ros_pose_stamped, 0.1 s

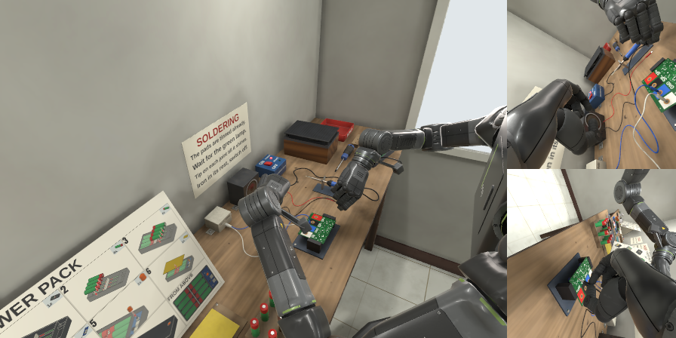R 383 -54 891, 46 23 -86, -29 95 10, 0, tips 17 37 106, 19 53 108, 6 45 63, -11 43 56, -22 42 51. L 523 79 953, 38 -33 -86, -3 93 -37, 6, tips 17 -32 106, 18 -62 108, 6 -43 74, -10 -40 66, -22 -38 59. Base. Camera 200 607 1487, 49 -67 -56, -83 -55 -7
right_pose: {position: {x: 0.3834, y: -0.0540, z: 0.8912}, orientation: {x: -0.130, y: 0.955, z: 0.086, w: 0.254}}
right_gripper: {position: 0.0000}
right_thumb: {thumb_x: 0.0170, thumb_y: 0.0374, thumb_z: 0.1064}
right_index: {index_x: 0.0189, index_y: 0.0525, index_z: 0.1082}
right_middle: {middle_x: 0.0064, middle_y: 0.0447, middle_z: 0.0633}
right_ring: {ring_x: -0.0105, ring_y: 0.0433, ring_z: 0.0561}
right_little: {little_x: -0.0216, little_y: 0.0421, little_z: 0.0506}
left_pose: {position: {x: 0.5231, y: 0.0789, z: 0.9528}, orientation: {x: -0.053, y: 0.963, z: -0.184, w: 0.189}}
left_gripper: {position: 0.0058}
left_thumb: {thumb_x: 0.0174, thumb_y: -0.0320, thumb_z: 0.1063}
left_index: {index_x: 0.0177, index_y: -0.0624, index_z: 0.1082}
left_middle: {middle_x: 0.0062, middle_y: -0.0432, middle_z: 0.0742}
left_ring: {ring_x: -0.0097, ring_y: -0.0404, ring_z: 0.0662}
left_little: {little_x: -0.0215, little_y: -0.0385, little_z: 0.0592}
base: {forward: 0.0000, left: 0.0000, turn_left: 0.000}

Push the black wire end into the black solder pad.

right_pose: {position: {x: 0.3961, y: -0.0389, z: 0.8965}, orientation: {x: -0.155, y: 0.924, z: 0.106, w: 0.334}}
right_thumb: {thumb_x: 0.0189, thumb_y: 0.0479, thumb_z: 0.1008}
right_index: {index_x: 0.0211, index_y: 0.0431, index_z: 0.1019}
right_middle: {middle_x: 0.0063, middle_y: 0.0447, middle_z: 0.0641}
right_ring: {ring_x: -0.0103, ring_y: 0.0430, ring_z: 0.0564}
right_little: {little_x: -0.0211, little_y: 0.0421, little_z: 0.0505}
left_gripper: {position: 0.0055}
left_thumb: {thumb_x: 0.0176, thumb_y: -0.0321, thumb_z: 0.1063}
left_index: {index_x: 0.0178, index_y: -0.0627, index_z: 0.1081}
left_middle: {middle_x: 0.0061, middle_y: -0.0434, middle_z: 0.0745}
left_ring: {ring_x: -0.0097, ring_y: -0.0405, ring_z: 0.0662}
left_little: {little_x: -0.0213, little_y: -0.0385, little_z: 0.0592}
